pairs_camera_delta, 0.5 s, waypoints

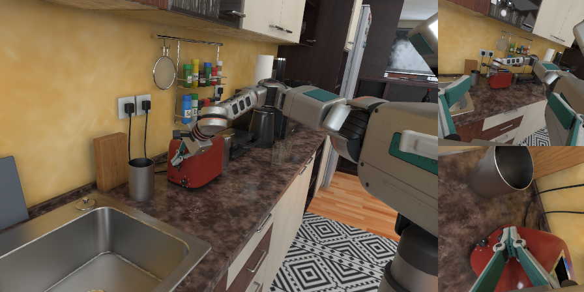R -161 56 1008, -56 54 63, -49 -83 28, 0. L 301 -17 370, -41 -26 87, 91 -12 40, 144. Camera 518, 7 -94 -33

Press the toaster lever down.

R: position x=-1 y=+19 z=+7 rotation rx=+0.0 ry=+0.1 rz=-0.1 grip=+1 | L: position x=+0 y=+0 z=+0
